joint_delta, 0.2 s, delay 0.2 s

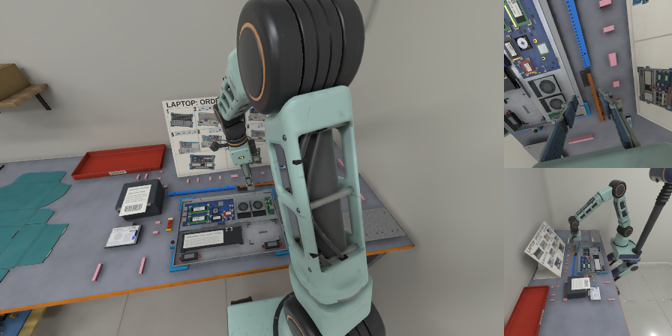R joints -20 24 -6 106 -10 53 -70, 481 65 861, 0 -19 -98, 100 0 0, 49. Torso joints 243. Base. Camera 2 123 1384, 71 -10 -69, -14 -99 0

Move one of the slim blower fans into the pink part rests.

R526398538644583432458509 B500500500
